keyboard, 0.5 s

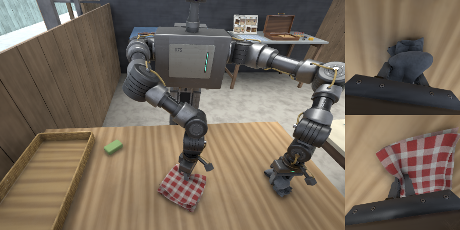R 84 668 434, -3 100 -5, -48 -6 -88, 12. L 479 671 417, 0 100 0, -100 0 -3, 49. Base. Camera 683, 2 61 79, 100 -3 0

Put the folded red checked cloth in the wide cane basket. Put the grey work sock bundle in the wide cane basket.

R> x7 L> d1 f1 s1 x19
